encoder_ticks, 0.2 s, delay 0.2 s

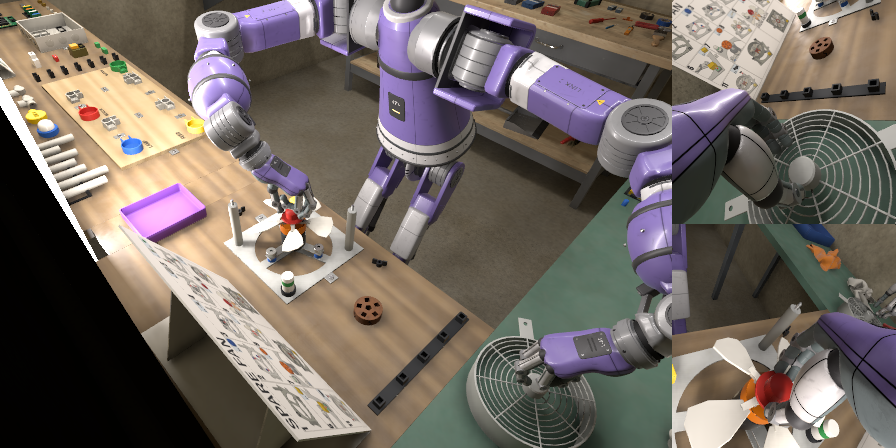R joints 105 22 -97 86 121 -65 -71, 425 40 117, 0 1 -100, -57 82 1, 33, tips 15 23 124, 24 71 125, 7 70 125, -10 40 66. L joints 128 85 -133 52 147 -72 -99, 366 595 102, 0 0 -100, -64 77 0, 43, tips 15 -18 125, 23 -75 125, 6 -76 125, -10 -40 66. Torso joints 472. Base. Camera 841 566 727, -52 -49 -70, -72 70 4
3247,2300,947,3028,3425,1314,1240,33,15,23,124,24,71,125,7,70,125,-10,40,66,3502,3012,531,2645,3724,1230,917,43,15,-18,125,23,-75,125,6,-76,125,-10,-40,66,472,0,0,2048

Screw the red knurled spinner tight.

3245,2088,946,2770,3424,932,711,24,15,28,124,24,67,125,7,66,125,-10,40,66,3500,3010,530,2644,3727,1230,916,42,15,-17,125,23,-75,125,6,-76,125,-10,-40,66,472,0,0,2048
